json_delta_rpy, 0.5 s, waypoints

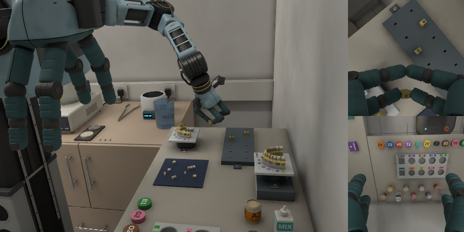R 341 -359 375, 0 0 -100, 0 100 0, 112, tips 19 -66 131, 19 66 131, -19 66 131, -19 -66 131. L 428 309 89, 24 29 -93, 77 -63 0, 0, tips 19 7 108, 19 -7 108, -19 -14 109, -19 14 109. Base. Camera 541 -655 489, -24 90 -36, 97 23 -8

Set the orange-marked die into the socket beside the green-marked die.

{"right": {"position": {"x": -0.2, "y": 0.1, "z": 0.1}, "rotation": {"roll": -0.1, "pitch": -0.1, "yaw": 0.0}, "thumb": {"thumb_x": 0.0, "thumb_y": 0.1, "thumb_z": 0.0}, "index": {"index_x": 0.0, "index_y": -0.1, "index_z": 0.0}, "middle": {"middle_x": 0.0, "middle_y": -0.1, "middle_z": 0.0}, "ring": {"ring_x": 0.0, "ring_y": 0.1, "ring_z": 0.0}}, "left": {"position": {"x": -74.7, "y": 24.6, "z": -3.9}, "rotation": {"roll": -0.1, "pitch": 0.4, "yaw": -25.3}, "thumb": {"thumb_x": 0.0, "thumb_y": -0.7, "thumb_z": -0.5}, "index": {"index_x": 0.0, "index_y": 1.7, "index_z": -1.3}, "middle": {"middle_x": 0.0, "middle_y": 1.9, "middle_z": -1.3}, "ring": {"ring_x": 0.0, "ring_y": -2.5, "ring_z": -1.3}}, "base": {"forward": -0.1, "left": 0.2, "turn_left": 0.0}}
